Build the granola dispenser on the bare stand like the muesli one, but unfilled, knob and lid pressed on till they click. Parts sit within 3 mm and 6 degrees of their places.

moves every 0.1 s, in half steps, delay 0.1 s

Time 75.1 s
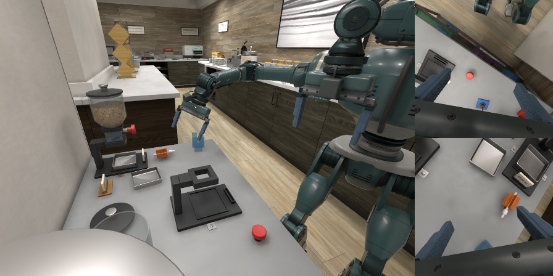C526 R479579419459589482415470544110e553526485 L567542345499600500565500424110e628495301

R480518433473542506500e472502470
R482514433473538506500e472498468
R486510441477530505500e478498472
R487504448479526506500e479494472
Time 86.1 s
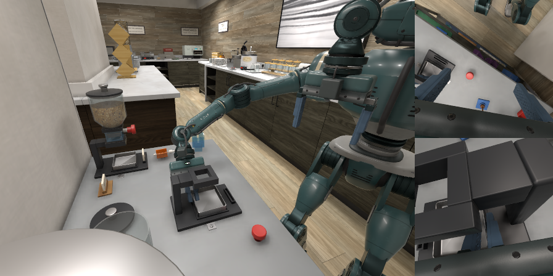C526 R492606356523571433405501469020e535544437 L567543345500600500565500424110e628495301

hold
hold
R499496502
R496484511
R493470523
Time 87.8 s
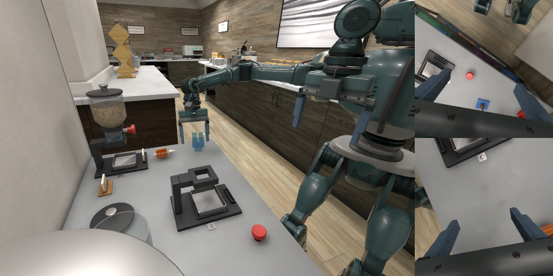C526 R490584421505597478401502487089e547523478 L567542345500600500565500424110e628495301

R506504613530508505500
R505510602526508504500
R503518575520506502500
R502520545514502502500
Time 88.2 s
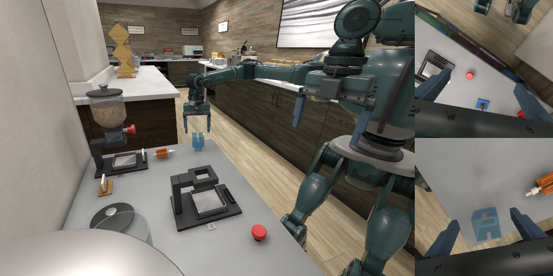C526 R491586443501600497400501492089e553524485 L567542345500600500565500424110e628495301

R501514521
R500504506502500501500
hold
hold
R499520504
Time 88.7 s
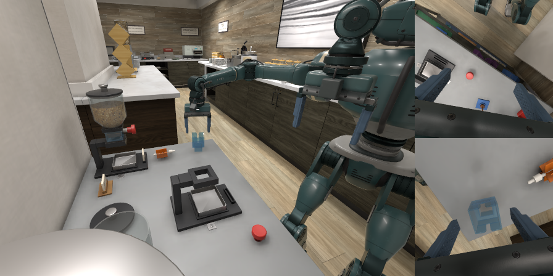C526 R492587446500600500400500493089e554524486 L567542345500600500565500424110e628495301

R499538508
R500546513
R498544512
R499544510
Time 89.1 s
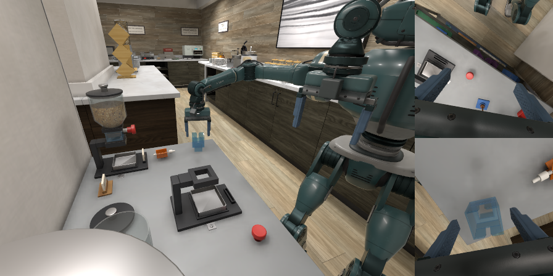C526 R491595448500600500400500493089e554525486 L567542345500600500565500424110e628495301

R501538509
R500522506
hold
hold
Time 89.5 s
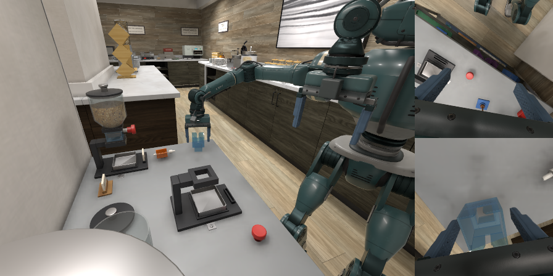C526 R491602449500600500400500493089e553525485 L567542345500600500565500424110e628495301

hold
R500500500502502501465
hold
R501500498500500500500
hold
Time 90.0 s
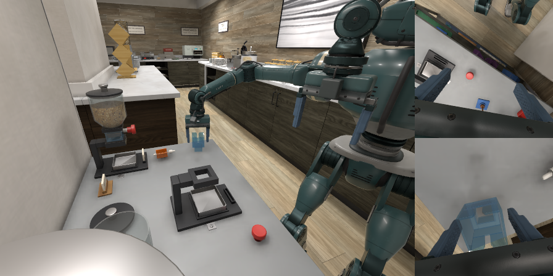C526 R491602449500600501400500494072e553525485 L567542345500600500565500424110e628495301

hold
hold
hold
R499500502500500500495
hold
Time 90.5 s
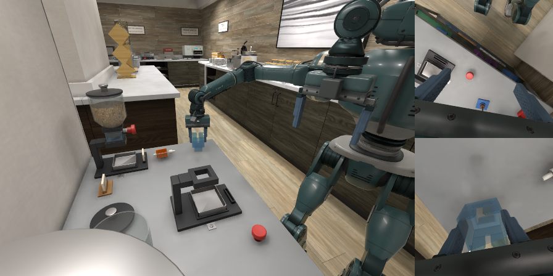C526 R491602449500600500400500493058e553525485 L567542345500600500565500424110e628495301

hold
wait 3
R501480498500498500500
R501458490500494500500
R499438464500482500500
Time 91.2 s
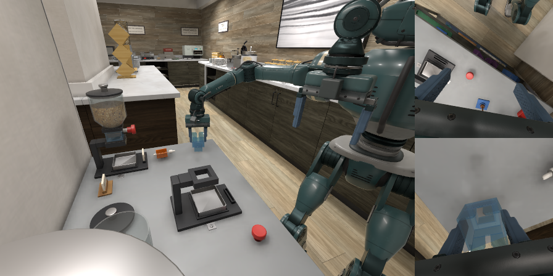C526 R491599449500600500400500492058e554525486 L567542345500600500565500424110e628495301

R498430434500466500500
R497432411500452500500
R498436401500446500500e462484454 Le500500500
R500440395500444500500
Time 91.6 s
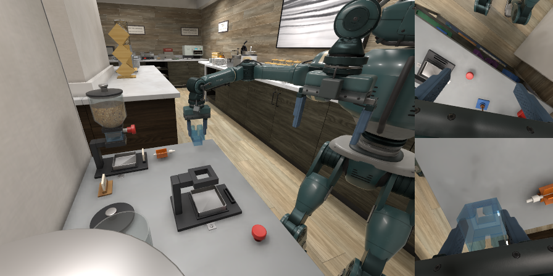C526 R491584434500600500406500465058e548523479 L567542345500600500565500424110e628495301

R501444393500442500500
R501454391500440500500
R500458389500440500500
R503460387500438500500
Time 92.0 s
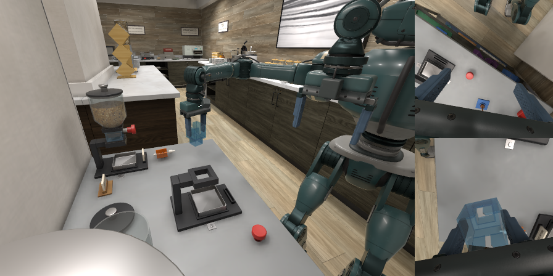C526 R491573410499600501431500427058e539519464 L567542345500600500565500424110e628495301

R503464385500438500500
R503468385500438500500
R504472384500438500500
R506478382497438501500
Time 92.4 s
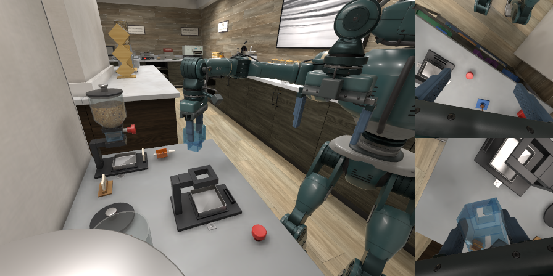C526 R492565385499600501472501404058e534516444 L567542345500600500565500424110e628495301

R508486383497440501500e495482398
R509494387500444500500e503488394
R507502399499450502500
R507514425499462502500
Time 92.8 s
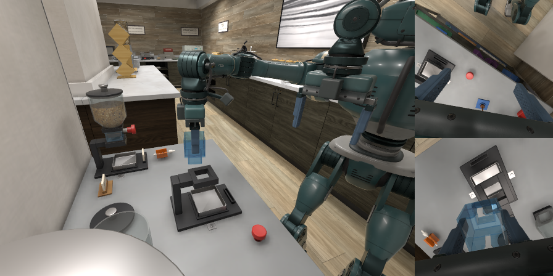C526 R494563360499600500516500401058e534514421 L567542345500600500565500424110e628494301

R505516451499476502500
R503510478500488500500
hold
hold
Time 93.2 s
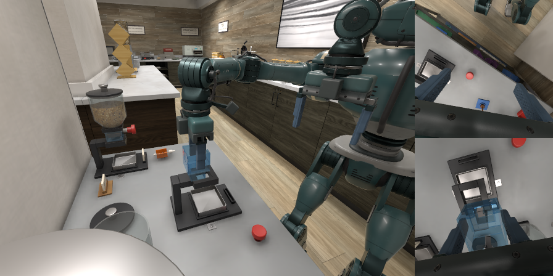C526 R495565351499600500531500405058e535515415 L567543345500600500565500424110e628495301

hold
R505500510495500503500
R510500520492500504500
R514502528488500505500
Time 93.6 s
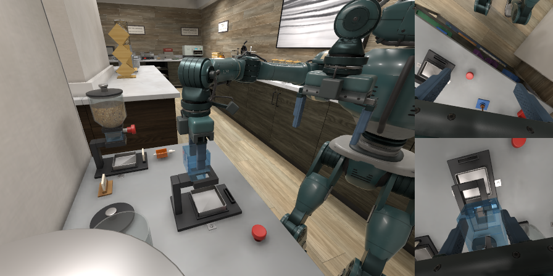C526 R496565352497600498531499405058e534515420 L567543344500600500565500424110e628495301

R518504529487500506500
R516506528488500505500
R512508521491502503500
R507510511
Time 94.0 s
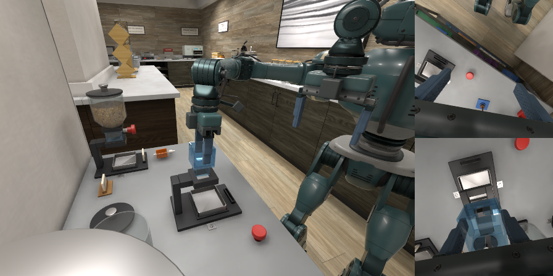C526 R499566358493599489532491405058e533517434 L567542345500600500565500424110e628495301

R503512503
R501510503
hold
R501502504
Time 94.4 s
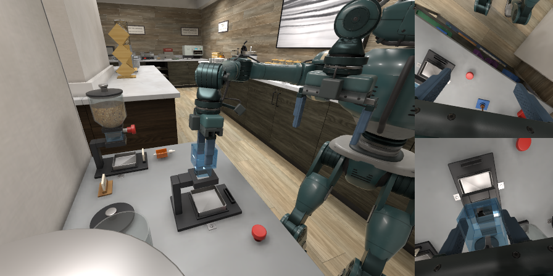C526 R500568359493599488531491405058e533518435 L567542345500600500565500424110e628495301

R503500505
R503500505
R501500503503498499500
R501504498508498496500
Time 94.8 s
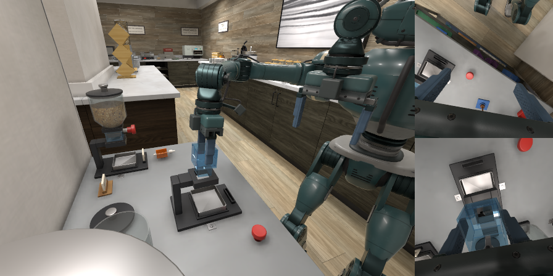C526 R500569360493599488531491405058e533518436 L567542345500600500565500424110e628495301

R499506496513500494500
R496508492515500492500
R496510492513500494500
R497510495508500496500
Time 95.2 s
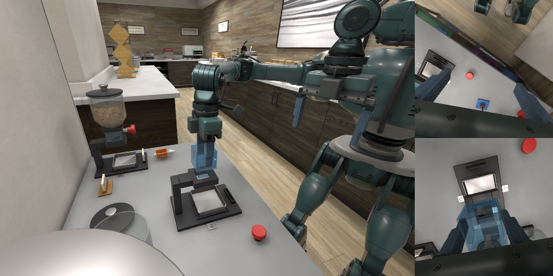C526 R499570359498600497531498405058e533517427 L567542345500600500565500424110e628495301

R499506497
hold
hold
hold
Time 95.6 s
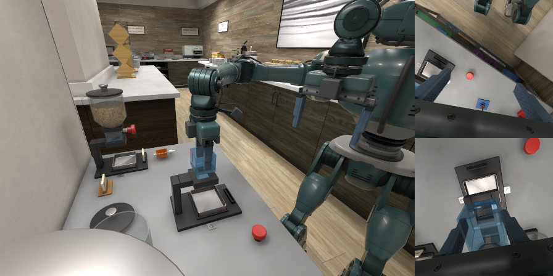C526 R499571358499600499531500405058e533518426 L567542345500600500565500424110e628495301

R500508500
R500514500
R500518500
R500516500
R500514500
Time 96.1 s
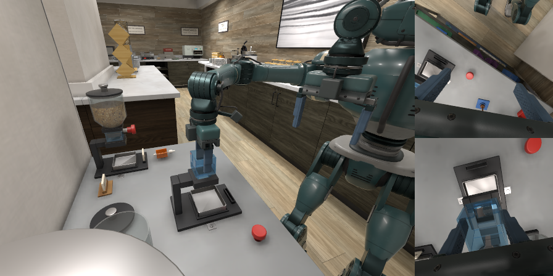C526 R499574358499600499531500405058e533519426 L567542345500600500565500424110e628495301

R500510500500500500518
hold
hold
hold
